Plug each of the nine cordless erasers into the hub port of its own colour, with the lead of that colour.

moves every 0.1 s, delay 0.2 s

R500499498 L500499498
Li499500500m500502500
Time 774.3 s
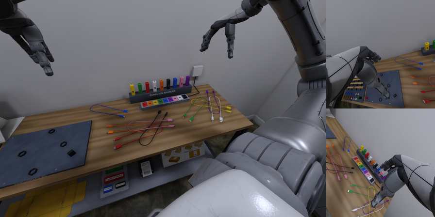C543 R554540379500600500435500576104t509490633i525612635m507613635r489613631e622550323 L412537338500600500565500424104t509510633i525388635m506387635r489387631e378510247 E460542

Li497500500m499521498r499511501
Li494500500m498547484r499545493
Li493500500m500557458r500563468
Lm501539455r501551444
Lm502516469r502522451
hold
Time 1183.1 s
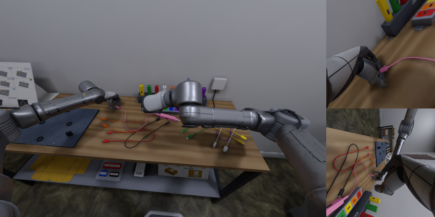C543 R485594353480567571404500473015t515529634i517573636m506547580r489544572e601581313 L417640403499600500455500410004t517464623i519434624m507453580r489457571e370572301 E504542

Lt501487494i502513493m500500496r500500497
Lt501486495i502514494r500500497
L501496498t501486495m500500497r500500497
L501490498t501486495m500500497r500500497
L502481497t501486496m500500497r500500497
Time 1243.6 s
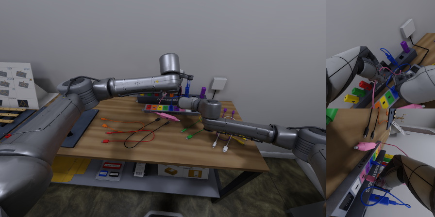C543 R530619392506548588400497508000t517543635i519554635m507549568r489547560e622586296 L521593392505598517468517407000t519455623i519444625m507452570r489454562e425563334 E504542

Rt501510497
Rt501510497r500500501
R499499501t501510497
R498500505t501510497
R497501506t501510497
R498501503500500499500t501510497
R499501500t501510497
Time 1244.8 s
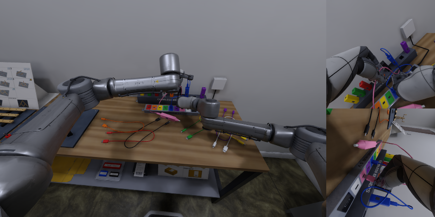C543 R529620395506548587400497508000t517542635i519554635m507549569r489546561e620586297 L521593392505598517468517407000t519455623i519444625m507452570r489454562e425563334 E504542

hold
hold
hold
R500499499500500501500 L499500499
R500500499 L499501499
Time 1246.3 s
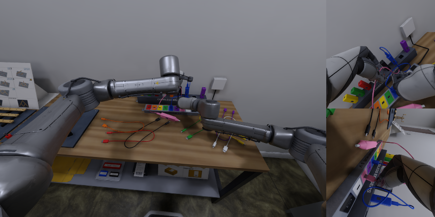C543 R529621395506548587400497508000t517543635i518554635m507549568r489546561e620587297 L521595393505598517468517407000t519455623i519444625m507452570r489454562e425564334 E504542

R499500497500501500500t502520493i504481492
R500500495500502500500t502520493
R500501494500503500500t502520493r500501500
R499501494500503500500t502521493
R499501494500503500500t502521492
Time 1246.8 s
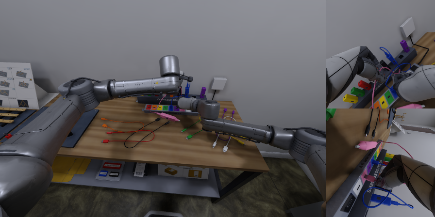C543 R530621393508548587401496511000t517542635i518553635m507549568r489546560e620588296 L521595393505598517468517407000t519455623i519444625m507452570r489454562e425564334 E504542

R499501494t502521492
R499501494500502500500t502521492
R499502495t502521492
R499502496499502500500t502521492
R499502498499501500500t502521492
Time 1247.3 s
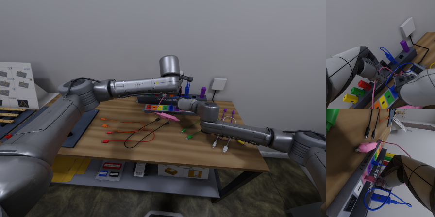C543 R530621391511547587401496515000t517542635i518553635m507549568r489547560e620590295 L521595393505598517468517407000t519455623i519444625m507452570r489454562e425564334 E504542

R499502498t502521492
Rt502521492 Lt501493498
Rt502521492
Rt502521492
Rt502521492 Lt501493497
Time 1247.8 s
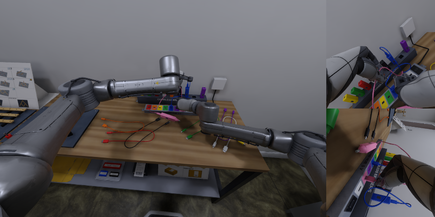C543 R530621391512548587401496515000t517542635i518553635m507549568r489547560e620591295 L521595393505598517468517407000t519455623i519444625m507452570r489454562e425564334 E504542

Rt502521492 Lt501493497
Rt502521492 Lt501493497
Rt502521492
Rt502521492 Lt501493498
Rt502521492
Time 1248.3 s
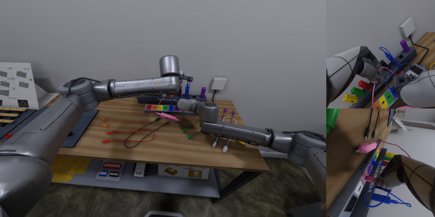C543 R530621391512548587401496515000t517542635i518553635m507549568r489547560e620591295 L521595393505598517468517407000t519455623i519444625m507452570r489454562e425564334 E504542

Rt502521492
Rt502521492 Lt501493497
Rt502521492 Lt501493497
Rt502521492 Lt501493497
Rt502521492 Lt501493497
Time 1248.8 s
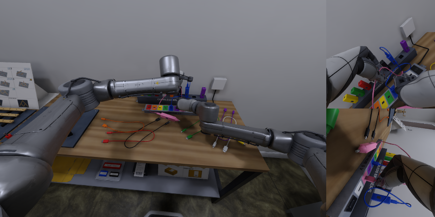C543 R530621391512548587401496515000t517542635i518553635m507549568r489547560e620591295 L521595393505598517468517407000t519455623i519444625m507452570r489454562e425564334 E504542

Rt502521492 Lt501493497
Rt502521492 Lt501494498
Rt502521492
Rt502521492
Rt502521492
Rt502521492
Rt502521492
Rt502521492
Rt502521492
Rt502521492
Rt502521492
Rt502520492 Lt501491496i502509494
R500503499t501513495i502490496m500499503r500498503 Lt502486494i503514492
R500504499t500503498i500502499m500498508r500497507 Lt502483492i504517489
Rt500498499i499509500m500500508r500499506 L500500499t502483492m500500499r500500499
R500505498t500497500i499509501m500500507r500498507 Lt502483492
R500505499t499497500i499506500m500500505r500499505 L499501499t502484493m500500499
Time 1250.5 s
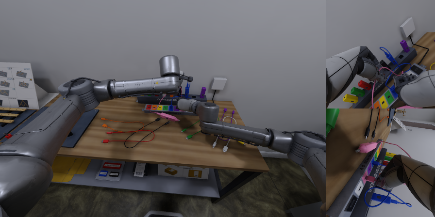C543 R530621391512548587401496515000t517542634i518556635m507547574r489544565e620591295 L521595393505598517468517407000t519454622i520444624m507452570r489454562e425564334 E504542

R499503499i500502500 Lt502484493m500500499r500499499
R499503499t500499500 Lt502484493
Rt500501500 Lt502484492
Lt502484492
Rt501503499 Lt502484493
